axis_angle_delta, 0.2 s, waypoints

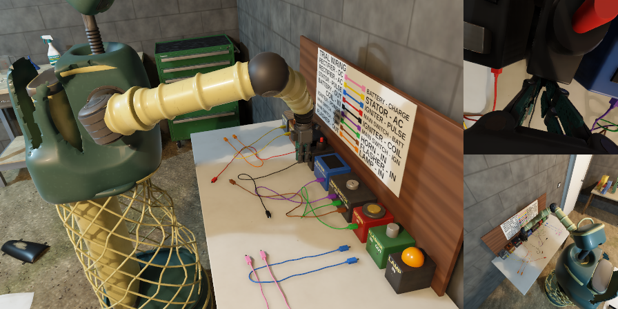R 769 -39 63, 0 1 -100, 3 -100 -1, 13. Base. Camera 355 -1246 850, 8 86 -51, 99 -14 -9

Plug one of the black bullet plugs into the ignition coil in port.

position: -0.1 0.0 0.0; gripper: 3.0
base: 0.0 0.0 0.0
